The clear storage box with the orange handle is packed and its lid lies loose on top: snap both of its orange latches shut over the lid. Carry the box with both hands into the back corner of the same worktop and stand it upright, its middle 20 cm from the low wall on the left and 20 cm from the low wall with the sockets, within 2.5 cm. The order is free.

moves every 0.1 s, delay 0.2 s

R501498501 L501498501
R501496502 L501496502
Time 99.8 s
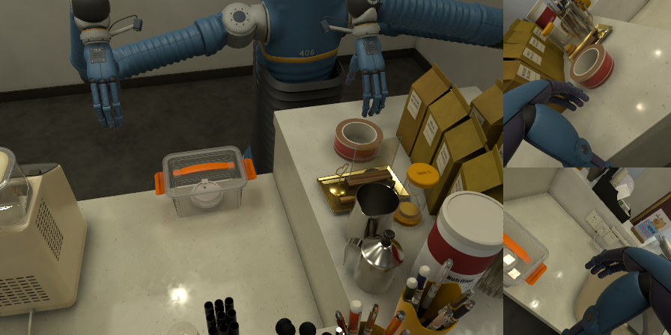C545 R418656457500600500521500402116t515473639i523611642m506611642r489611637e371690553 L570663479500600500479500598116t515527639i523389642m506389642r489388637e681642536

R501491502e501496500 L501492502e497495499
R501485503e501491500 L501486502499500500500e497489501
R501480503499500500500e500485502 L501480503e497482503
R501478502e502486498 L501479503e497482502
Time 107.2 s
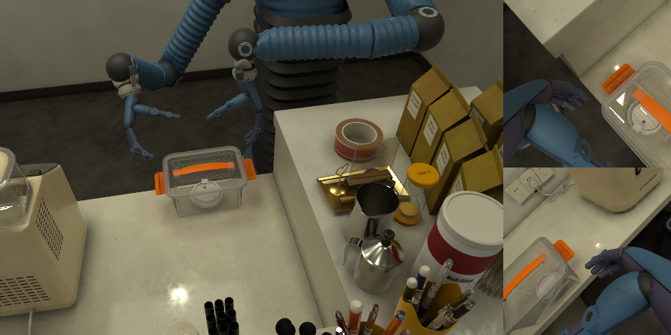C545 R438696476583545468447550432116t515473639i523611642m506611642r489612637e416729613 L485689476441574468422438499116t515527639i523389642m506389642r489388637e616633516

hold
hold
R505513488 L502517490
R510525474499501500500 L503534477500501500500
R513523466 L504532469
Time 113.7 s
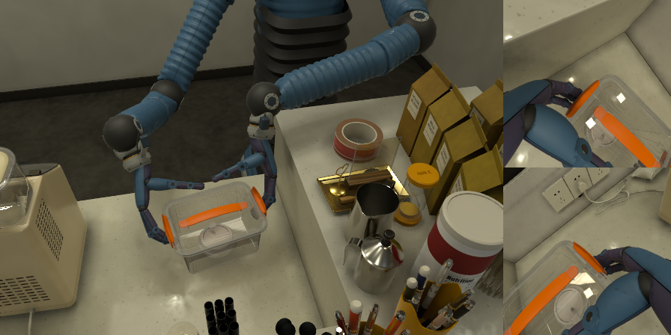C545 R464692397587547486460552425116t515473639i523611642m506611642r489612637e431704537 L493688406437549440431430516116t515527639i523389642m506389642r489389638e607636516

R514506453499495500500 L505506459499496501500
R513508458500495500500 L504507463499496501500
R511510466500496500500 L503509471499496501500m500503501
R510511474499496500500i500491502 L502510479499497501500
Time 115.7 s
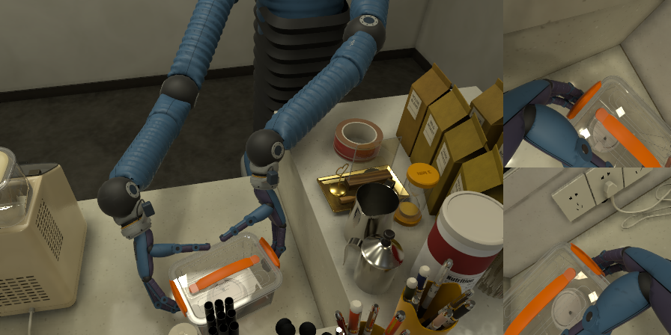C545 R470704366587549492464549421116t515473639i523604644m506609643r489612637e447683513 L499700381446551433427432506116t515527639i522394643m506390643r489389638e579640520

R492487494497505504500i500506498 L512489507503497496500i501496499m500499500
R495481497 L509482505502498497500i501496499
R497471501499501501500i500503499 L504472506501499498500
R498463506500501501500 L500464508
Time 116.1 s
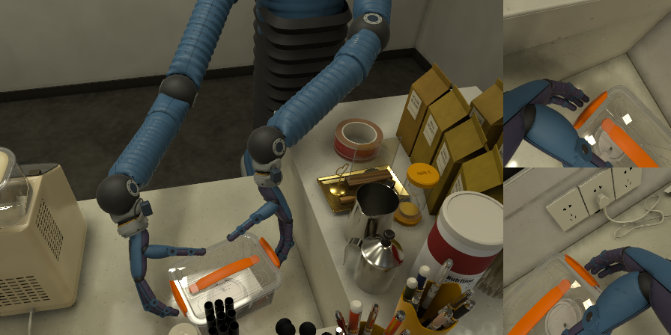C545 R466700363584553485458545421116t515473639i523610642m506611642r489612637e445682512 L504697382451556433424435501116t515527639i523390643m506389642r489389638e582637519

R497457513 L496457513
R496455520 L492455519
R494456525 L489456523
R493459529 L487459527
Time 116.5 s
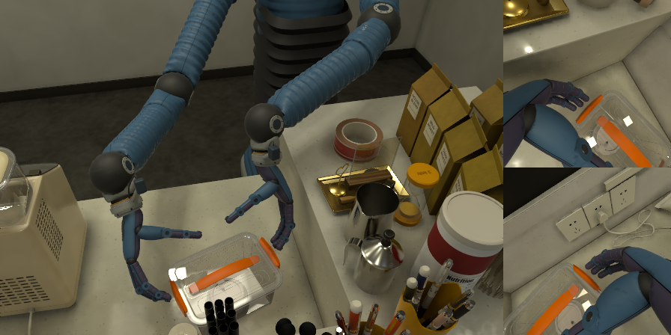C545 R465684368583554484456545422116t515473639i523610642m506611642r489612637e441681514 L502681387453557433423436500116t515527639i523389642m506389642r489389638e588628517

R492465529 L486465527
R492473527 L489473524
R496481520 L492483518
R498491510 L497491509
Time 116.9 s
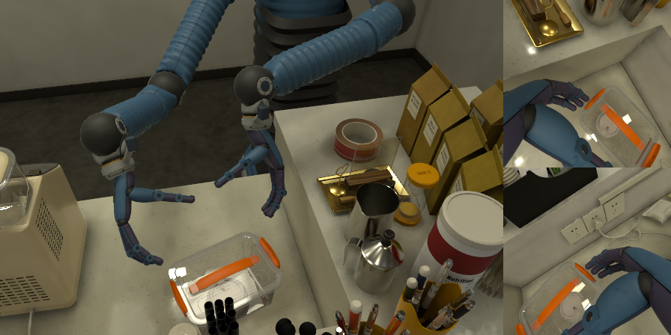C545 R461670379583554484456544422116t515473639i523610642m506611642r489612637e434684519 L497667397453557433423436500116t515527639i523389642m506389642r489389638e594620516

L500496503
hold
L501498502
hold
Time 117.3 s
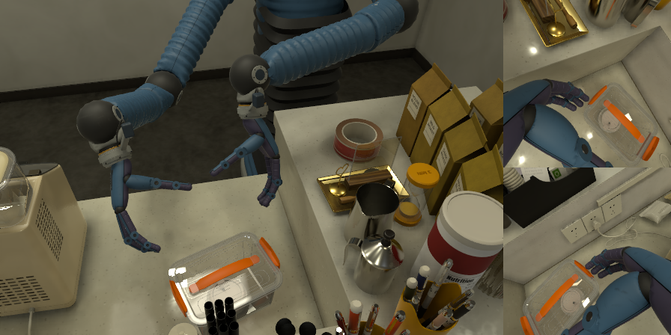C545 R460668381583553485457545422116t515473639i523610642m506611642r489612637e433684519 L495665399452557433423436500116t515527639i523389642m506389642r489389638e594619516

hold
R501497503
L502498502
hold
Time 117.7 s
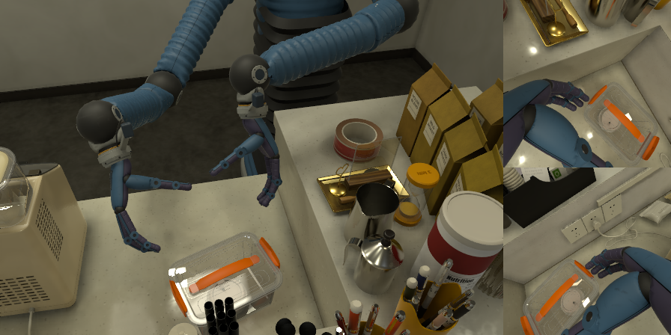C545 R460668381583553485457545422116t515473639i523610642m506611642r489612637e433685520 L495665399452557433423436500116t515527639i523389642m506389642r489389638e594619516

L501498502
hold
hold
R501497502
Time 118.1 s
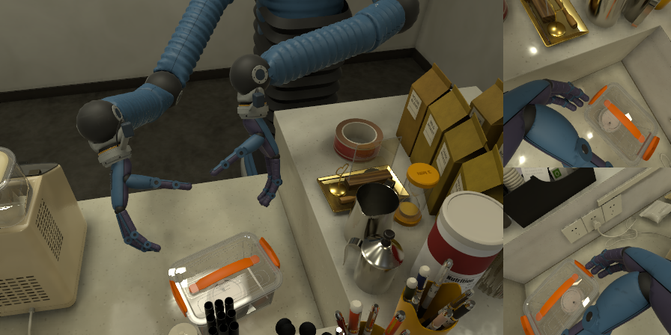C545 R460668381583553485457545422116t515473639i523610642m506611642r489612637e433685520 L495665399452557433423436500116t515527639i523389642m506389642r489389638e595619516

hold
hold
hold
hold
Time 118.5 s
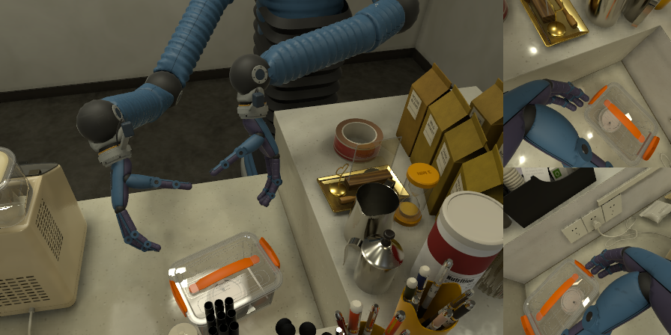C545 R460668381583553485457545422116t515473639i523610642m506611642r489612637e433685520 L495665399452557433423436500116t515527639i523389642m506389642r489389638e595619516

done
